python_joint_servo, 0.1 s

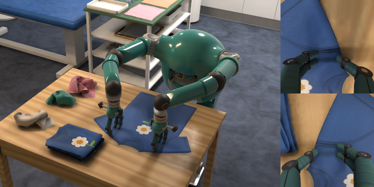R joints 127 42 -82 49 -82 91 35, 686 -136 799, 1 0 -100, -100 0 -1, 44, tips 0 -31 146, 12 30 146, -12 30 146. L joints 134 37 -98 46 -68 86 36, 682 98 798, 0 0 -100, 100 0 0, 44, tips 0 31 145, 12 -30 146, -12 -30 146. Torso joints 275. Base. Camera 1959 625 1978, -75 -37 -55, -46 89 2
right.servo_j([2.221, 0.738, -1.432, 0.863, -1.429, 1.596, 0.608])
right.gripper.move(0.044)
right.move_thumb(0.000, -0.031, 0.146)
right.move_index(0.012, 0.030, 0.146)
right.move_middle(-0.012, 0.030, 0.146)
left.servo_j([2.336, 0.651, -1.702, 0.810, -1.190, 1.500, 0.623])
left.gripper.move(0.044)
left.move_thumb(0.000, 0.031, 0.145)
left.move_index(0.012, -0.030, 0.146)
left.move_middle(-0.012, -0.030, 0.146)
torso.move(0.275)
base.move(0.000, 0.000, 0.000)

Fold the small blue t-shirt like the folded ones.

right.servo_j([2.214, 0.735, -1.433, 0.861, -1.431, 1.590, 0.607])
right.move_index(0.012, 0.030, 0.147)
right.move_middle(-0.012, 0.030, 0.147)
left.servo_j([2.329, 0.647, -1.703, 0.802, -1.192, 1.495, 0.618])
left.move_thumb(0.000, 0.031, 0.146)
left.move_index(0.012, -0.030, 0.147)
left.move_middle(-0.012, -0.030, 0.147)
